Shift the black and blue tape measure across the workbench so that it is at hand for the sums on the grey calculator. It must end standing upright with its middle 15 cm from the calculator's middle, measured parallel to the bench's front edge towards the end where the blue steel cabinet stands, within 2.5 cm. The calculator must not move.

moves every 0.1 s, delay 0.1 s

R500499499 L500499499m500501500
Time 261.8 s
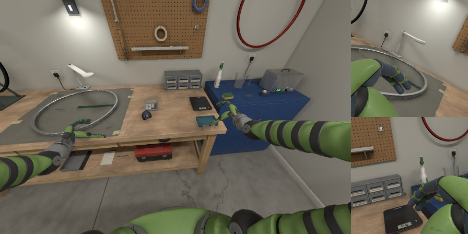C541 R555613382450567556546465582118t515472641i523610644m506610644e589533253 L392619359538554575580522444118t515527641i523390644m506390644e405533234

L505500505t500495502i500506500m500506500
L512502514499500501500t500489502i500512500m500512500
L522505526498500503500t500489502i500512500m500512500
L531507537498499504500t500492503i500512500m500512500
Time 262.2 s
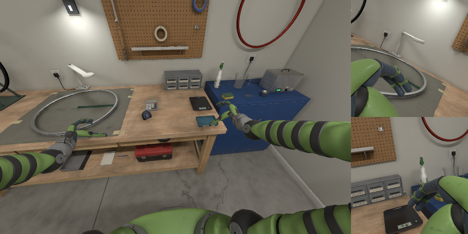C541 R555613382451567556546465582118t515472641i523610644m506610644e589533253 L394619361537555575580523444106t515520643i523399644m506398644e405533236

L537508544497499505500t500490500i500510500m500510500
L540509548496499506500i500505500m500505500
L541510549495499507500t500495498i500503500m500503500
L542511550495499508500
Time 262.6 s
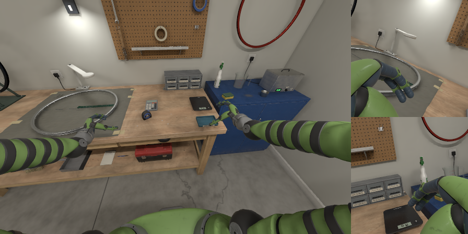C541 R555613382451567556546465582118t515472641i523610644m506610644e589533253 L405622376533560573579525443084t515508644i523409644m506409644e402533248

L542512550495499508500
L541513550495499509500t500496498i500501500m500501500
L540514550495498508500t500501500i500501500
L539515550495498508500t500497502i500504500m500503500
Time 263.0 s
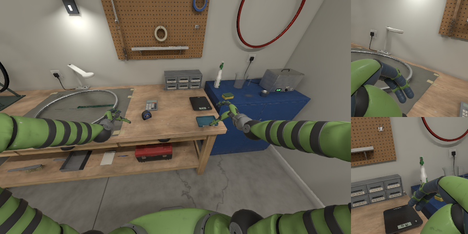C542 R558609379451567556546465582118t515472641i523610644m506610644e591529249 L421623390527567569576529442084t515509643i523410644m506410644e403532265

L537517548496499507500t500499500i500501500m500501500
L534518546497499506500i500499500
L527519539m500499500
L520518532499499502500m500499500
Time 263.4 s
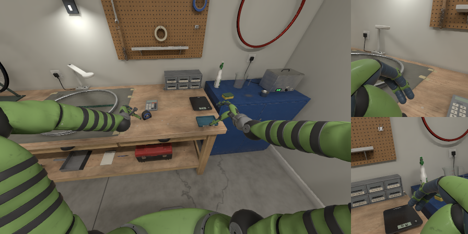C542 R558609379451567556546465582118t515472641i523610644m506610644e591529249 L432630406521572566575532442082t515508643i523411644m506412644e407538284

L512514521
L506508511
hold
hold
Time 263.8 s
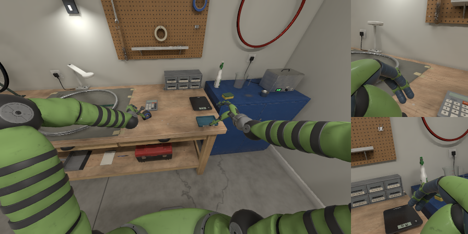C542 R558609378451567556546465582118t515472641i523610644m506610644e591529249 L436634413519573566575532442082t515508643i523411644m506411644e411542295

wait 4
L499498498
hold
hold
hold
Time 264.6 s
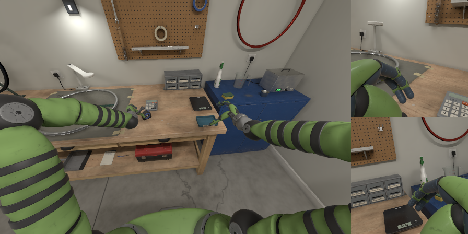C542 R558609378451567556546465582118t515472641i523610644m506610644e591529249 L436634412519573566575532442082t515508643i523411644m506411644e411542295

L500500500i500501500m500501500
L499504507500501500500t500495501i500505500m500505500
L498509516
L500516523t500495501i500505500m500505500
L504521525t500499500i500501500m500501500
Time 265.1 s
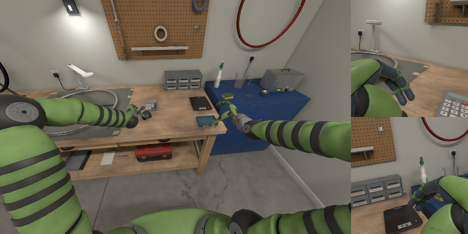C542 R558609379451567556546465582118t515472641i523610644m506610644e591529249 L436636416520573565575532442073t515504644i523415644m506415644e411544297

L509523523501501500500t500494502i500504500m500502500
L511522519t500498500i500502500
L512520514t500496501i500503500m500502500
L513517511t500501499i501500500m500501500
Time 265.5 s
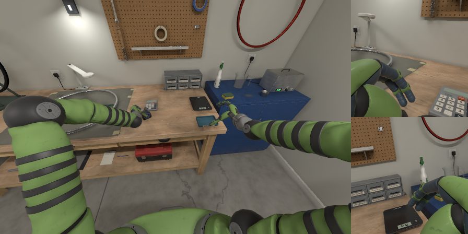C542 R558609378451567556546465582118t515472641i523610644m506610644e591529249 L438643423520573566574532441067t515500645i523418644m506417644e412550306

L512514508i500499500
L509511506i500499500
L505507503
L503503501
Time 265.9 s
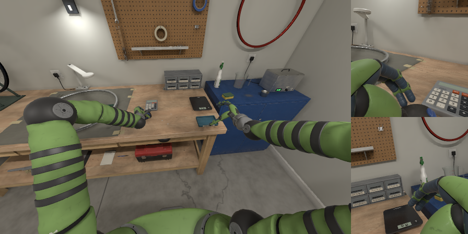C542 R558609378451567556546465582118t515472641i523610644m506610644e591529249 L442648426520573566574533441067t515500645i523418644m506418644e415554311

hold
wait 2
Lt499497500i500503500m500503500
Lt499495501i500505500m500505500
Lt500495501i500505500m500505500
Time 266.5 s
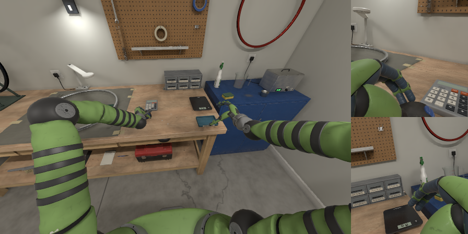C542 R558609378451567556546465582118t515472641i523610644m506610644e591529249 L443649427520572566574533441065t515499645i523418644m506419644e415555312

Lt500495501i500505500m500505500
Lt500496500i500505500m500505500
Lt500496500i500505500m500505500
Lt500496500i500505500m500505500
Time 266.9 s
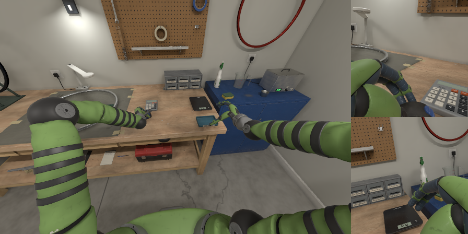C542 R558609378451567556546465582118t515472641i523610644m506610644e591529249 L443649427520572566574533441052t515493646i523425644m506425644e415555312

Lt500495500i500505500m500505500
Lt500501500i500505500m500505500
Lt500502500i500505500m500505500
Li500505500m500505500
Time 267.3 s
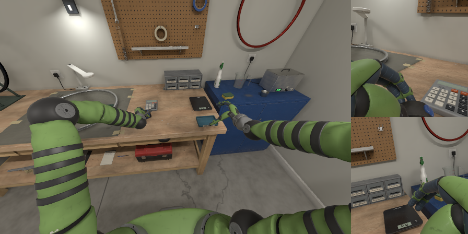C542 R558609378451567556546465582118t515472641i523610644m506610644e591529249 L443649426520572566574533441041t515488646i523432644m506432644e415555312

Li500505500m501500500
Li500505500m500499500
Lt500496500i500503499m500502499
Lt500485502i499508497m500506498
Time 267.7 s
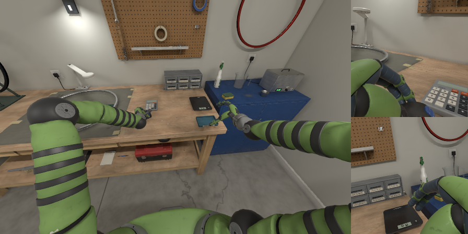C542 R558609378451567556546465582118t515472641i523610644m506610644e591529249 L443649427520572566574533441041t515491646i523437644m506434644e415555312

Lt501475502i498514495m500509497
L500498499t501473501i498516494m500509497
L500493499t502475500i497518494m499511497
L501486500i497518493
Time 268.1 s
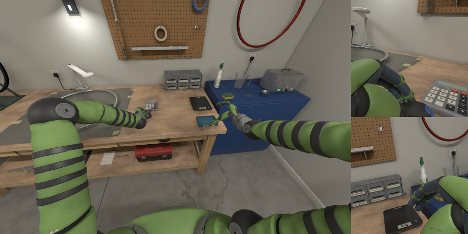C542 R558609378451567556546465582118t515472641i523610644m506610644e591529249 L443649426520573566574533441033t514485648i524437644m506436644e415555312

L506478501m500511496
L510475501
L509481500
hold
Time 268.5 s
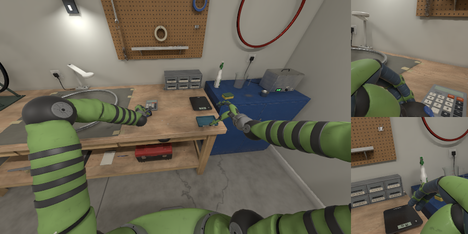C542 R558609378451567556546465582118t515472641i523610644m506610644e591529249 L445643427521572566574533441033t514485648i523438644m506436644e416552310

L501495499
hold
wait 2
L511497502500501500500
L524496505
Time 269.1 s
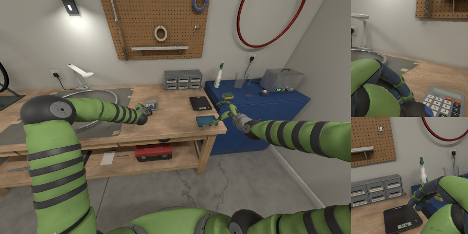C542 R558609378451567556546465582118t515472641i523610644m506610644e591529249 L445642427520573566574533441033t514485648i523438644m506436644e417551309

L540496511500503500500
L549496516500505501500
L554496524500507501500
L553495530500507500500
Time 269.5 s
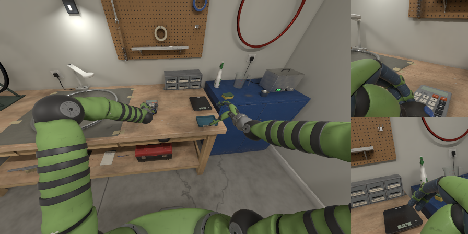C542 R558609378451567556546465582118t515472641i523610644m506610644e591529249 L456641430522573565572533439033t514485648i523438644m506436644e422553313

L548495537500508500500t503476500i498517494m499510496
L541496542500508500500
L532497546500507500500
L525498547501507500500e517533527
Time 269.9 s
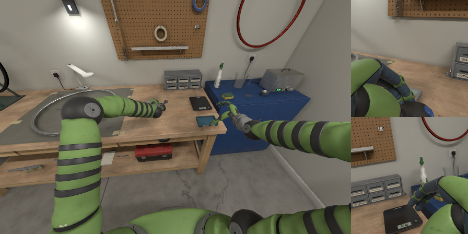C542 R558609378451567556546465582118t515472641i523610644m506610644e591529249 L472640442527573562567533433033t514485648i523438644m506436644e431559320

L517499546501506499500
L512501544501505499500
L508502541501504499500
L506504537
